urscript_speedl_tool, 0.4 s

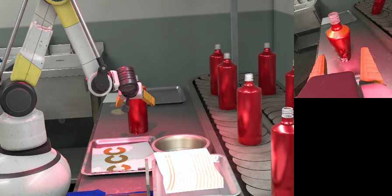R -80 508 1904, 7 57 82, 100 0 -8, 111. Camera 647, -2 25 97, 100 7 0

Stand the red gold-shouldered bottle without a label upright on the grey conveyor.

speedl(in_tool([0.037, -0.003, 0.129, 0.00, 0.00, 0.00]), a=5)
rq_move(0)
